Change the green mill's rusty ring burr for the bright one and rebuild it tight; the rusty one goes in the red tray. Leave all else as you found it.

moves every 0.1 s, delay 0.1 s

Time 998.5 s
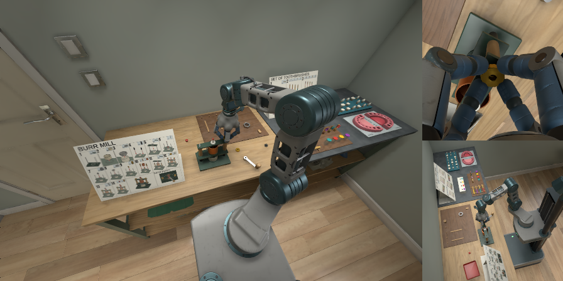C550 R520636374500600500497500400023t500480657i520500657m500521657r479500657e553549313 E485550

R527483501500519500500i489498495m499488494r512498494
R541491502500525500500i489498495m499488494r512498494
R549500502499528500500t500508496i487498494m499486493r514498493
R552508503499530500500t500509496i485498493m499484493r516498493e517502494
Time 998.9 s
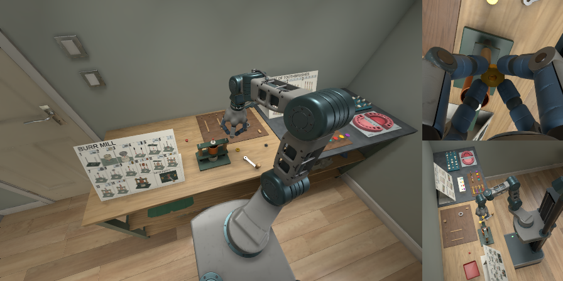C550 R532631374500600500469500405022t500480657i520500657m500521657r479500657e558548308 E485550

R551513503500531500500t500511495i484498492m499483491r517498491
R549520502500530499500i484498492m499483491r517498491
R545526502500530499500i484497492m499483491r517497491
R539534502500530500500i484497492m499483492r517497492
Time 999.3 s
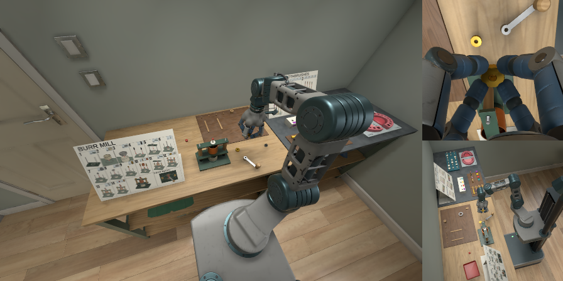C550 R551636375500600500435500424022t500480657i520500657m500521656r479500657e563549308 E485550

R534539502501530500500i484497492m499483492r517497492
R526545501500530499500i484497492m499483492r517497492
R519548501500530499500i484497492m499483492r517497492
R512550501501530500500i484497492m499483491r517497491
